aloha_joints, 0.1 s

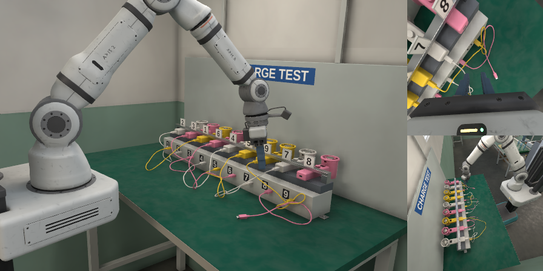R joints 28 34 103 -9 35 37, 552 -281 149, 9 -14 -99, -85 -53 0, 26. Torso joints 533. Base. Camera -308 -822 472, 72 66 -23, 68 -73 2
[0.487, 0.591, 1.803, -0.149, 0.606, 0.641, 0.24, 0.533, 0.000, 0.000, 0.000]

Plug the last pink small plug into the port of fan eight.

[0.492, 0.582, 1.843, -0.200, 0.606, 0.966, 0.24, 0.533, 0.000, 0.000, 0.000]
